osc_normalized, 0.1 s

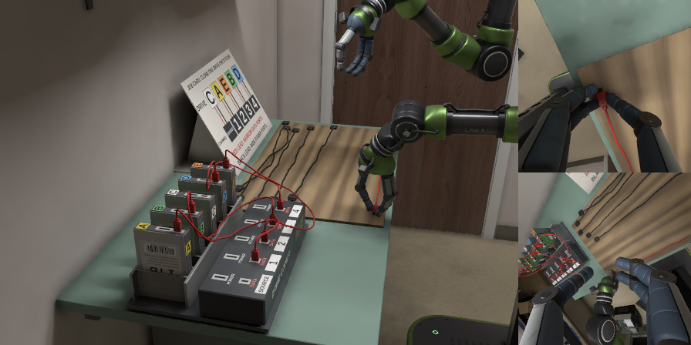R 469 26 323, 27 27 -92, -52 -77 -38, 31, tips 0 -25 146, 12 24 147, -12 24 147. L 371 192 32, -2 6 -100, 90 -42 -4, 10, tips 0 10 147, 12 -19 151, -12 -14 148. Base. Camera 330 1424 690, 23 -87 -43, -97 -25 -2

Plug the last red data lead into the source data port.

[0.000, 0.000, 0.000, 0.000, 0.000, 0.000, 0.49, 0.000, 0.000, 0.000, 0.000, 0.000, 0.000, 0.000, 0.000, 0.000, -0.007, -0.019, 0.043, 0.000, 0.000, 0.000, 1.00, 0.000, 0.000, 0.000, 0.000, 0.000, 0.000, 0.000, 0.016, -0.009, 0.000, 0.000, 0.000]
